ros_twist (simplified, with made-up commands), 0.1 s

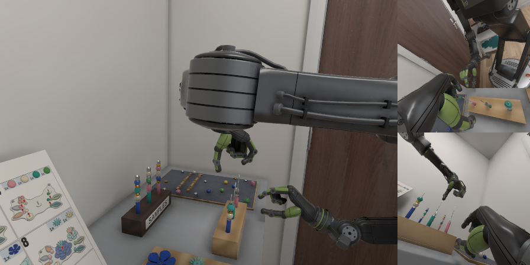R 415 157 58, 69 68 -26, 31 5 95, 15, tips 15 26 125, 15 68 125, 7 43 74, -10 40 66, -22 39 60. L 441 260 181, -1 0 -100, 29 96 0, 39, tips 15 -5 123, 16 -76 108, 6 -43 74, -10 -40 66, -21 -39 60. Base. Camera -19 677 404, 82 -54 -21, -54 -84 3

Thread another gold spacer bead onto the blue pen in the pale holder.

right_twist: {linear: {x: 0.000, y: 0.000, z: 0.000}, angular: {x: 0.00, y: 0.00, z: 0.00}}
right_gripper: {position: 0.015}
right_thumb: {thumb_x: 0.000, thumb_y: 0.000, thumb_z: 0.000}
right_index: {index_x: 0.000, index_y: 0.000, index_z: 0.000}
right_middle: {middle_x: 0.000, middle_y: 0.000, middle_z: 0.000}
right_ring: {ring_x: 0.000, ring_y: 0.000, ring_z: 0.000}
right_little: {little_x: 0.000, little_y: 0.000, little_z: 0.000}
left_twist: {linear: {x: 0.103, y: -0.098, z: -0.025}, angular: {x: 0.00, y: -0.03, z: 0.69}}
left_gripper: {position: 0.024}
left_thumb: {thumb_x: 0.002, thumb_y: -0.024, thumb_z: -0.032}
left_index: {index_x: 0.013, index_y: 0.031, index_z: 0.000}
left_middle: {middle_x: 0.000, middle_y: 0.000, middle_z: 0.000}
left_ring: {ring_x: 0.000, ring_y: 0.000, ring_z: 0.000}
left_little: {little_x: 0.000, little_y: 0.000, little_z: 0.000}
cmd_vel: {linear: {x: 0.000, y: 0.000}, angular: {z: 0.00}}
